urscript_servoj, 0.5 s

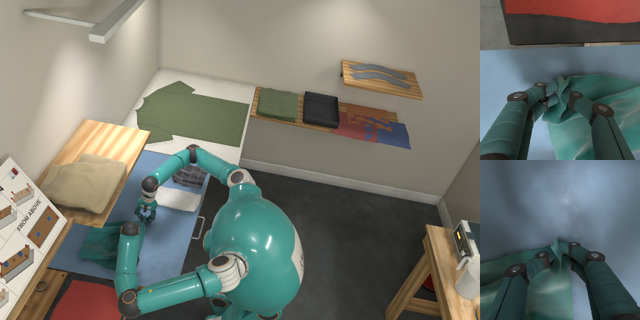R joints 87 60 -59 111 76 -90 -114, 493 -160 827, 10 1 -99, -99 -5 -10, 1, tips 0 -13 146, 12 4 148, -12 6 147. L joints 91 52 -63 109 -105 91 70, 490 101 828, 11 -1 -99, 99 -9 11, 1, tips 0 10 145, 12 -9 146, -12 -7 147. Torso joints 402. Base. Camera 68 1099 2351, 2 -77 -64, -98 -14 13
servoj([1.5139, 1.0502, -1.0352, 1.9455, 1.3345, -1.5759, -1.9889]) # right
rq_move(253) # right
set_thumb([0.000, -0.013, 0.146]) # right
set_index([0.012, 0.004, 0.148]) # right
set_middle([-0.012, 0.006, 0.147]) # right
servoj([1.5959, 0.9043, -1.0970, 1.9011, -1.8257, 1.5943, 1.2208]) # left
rq_move(252) # left
set_thumb([0.000, 0.010, 0.145]) # left
set_index([0.012, -0.009, 0.146]) # left
set_middle([-0.012, -0.007, 0.147]) # left
set_torso([0.402])
set_base([0.000, 0.000, 0.0000])

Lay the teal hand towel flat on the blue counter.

servoj([1.5381, 1.1883, -0.9565, 2.1871, 1.3000, -1.6013, -1.8357]) # right
rq_move(255) # right
set_thumb([0.000, 0.005, 0.138]) # right
set_index([0.012, -0.011, 0.141]) # right
set_middle([-0.012, -0.007, 0.141]) # right
servoj([1.6543, 0.9711, -1.0418, 2.1324, -1.8840, 1.6664, 1.4466]) # left
rq_move(255) # left
set_thumb([0.000, -0.006, 0.138]) # left
set_index([0.012, 0.002, 0.141]) # left
set_middle([-0.012, 0.006, 0.141]) # left
set_base([0.000, 0.000, -0.0001])
